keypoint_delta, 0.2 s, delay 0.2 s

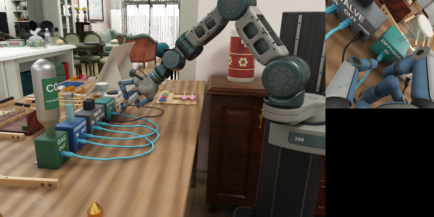R -144 313 1066, -71 69 13, 18 0 98, 21, tips 0 -20 158, 21 0 125, 0 20 157, 24 0 98. Base. Camera 380, 0 29 96, 100 0 0

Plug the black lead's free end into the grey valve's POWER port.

R514503589497499495499499504t500500500i500500500m500500500r500500499 B500500500
